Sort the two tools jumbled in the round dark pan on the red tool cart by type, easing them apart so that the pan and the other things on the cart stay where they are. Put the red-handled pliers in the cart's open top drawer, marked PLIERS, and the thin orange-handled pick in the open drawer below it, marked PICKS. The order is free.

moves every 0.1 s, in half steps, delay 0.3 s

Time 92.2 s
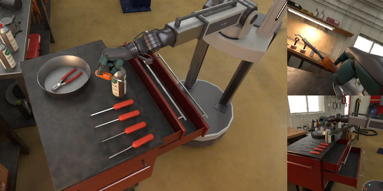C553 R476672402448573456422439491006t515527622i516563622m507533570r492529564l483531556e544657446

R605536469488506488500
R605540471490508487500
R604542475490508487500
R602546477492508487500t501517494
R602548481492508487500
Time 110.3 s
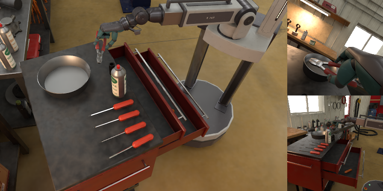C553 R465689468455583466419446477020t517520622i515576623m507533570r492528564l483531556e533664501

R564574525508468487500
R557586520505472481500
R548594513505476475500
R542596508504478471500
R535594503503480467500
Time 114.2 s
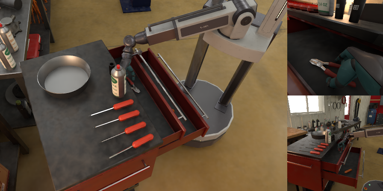C553 R494761473535586464428501431032t515512622i515584623m507535581r492530572l482531564e518711515

R514426510501502506500l500501502
R510422513499502510500
R504420514500504514500
R496416517501506520500m500500501l500500501
R489416520502506526500
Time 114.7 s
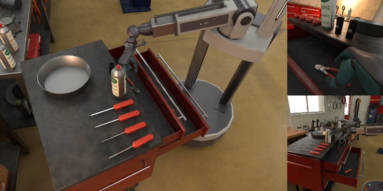C553 R497745476532588464427499432031t515513622i515582623m506536586r491532578l482533569e523699517

R483418521500508530500
R475428522503510532500
R469442521503512534500l501500501
R461452522505514536500
R458464520505514536500
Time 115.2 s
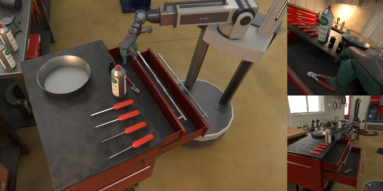C553 R494722482507593464425482437031t515513622i515582623m506536587r491532578l481532570e533679521

R456472516505514534500
R456480514504514530500
R457484512506512527500
R463490509505510523500
R469494506503510520500
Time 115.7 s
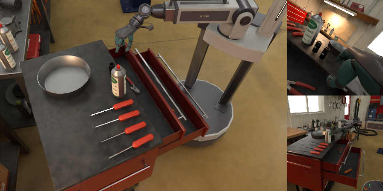C553 R482712488475592470426462445031t515513622i515582623m506536587r491532578l482532570e537676522

R475496506502508516500
R482496503502506512500
hold
hold
hold
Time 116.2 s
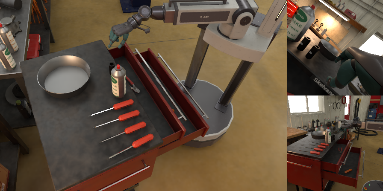C553 R474710490459588475429452448031t515513622i515582623m506536587r491532578l482532570e537677522

hold
hold
R497502496
hold
hold
R500500498
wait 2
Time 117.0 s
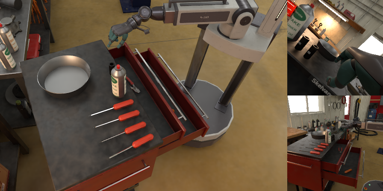C553 R473710490458587475429451449031t515513622i515582623m506536587r491532578l482532570e537678521

hold
hold
hold
hold
hold
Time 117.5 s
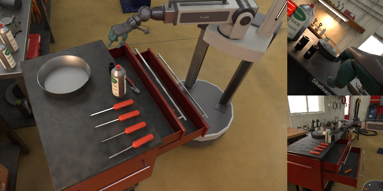C553 R473710490458587475429451449031t515513622i515582623m506536587r491532578l482532570e537678521

hold
